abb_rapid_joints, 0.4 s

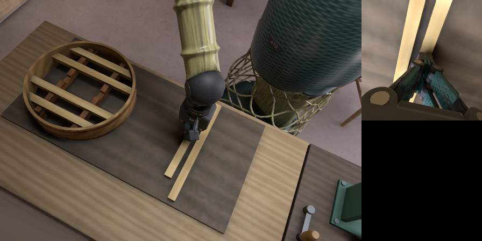R joints 134 7 48 114 -52 -48 44, 584 98 42, 0 0 -100, 52 -85 0, 0. Torso joints 488. Camera 860 334 768, -33 -34 -88, -83 54 10
MoveAbsJ [133.9,6.6,47.6,114.1,-52.0,-47.6,43.7], vmax, fine, tool0;
g_MoveTo 0.0;
Set_torso [488.1];

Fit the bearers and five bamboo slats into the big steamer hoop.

MoveAbsJ [134.5,7.8,47.8,114.1,-51.5,-48.8,42.7], vmax, fine, tool0;
g_MoveTo 28.3;
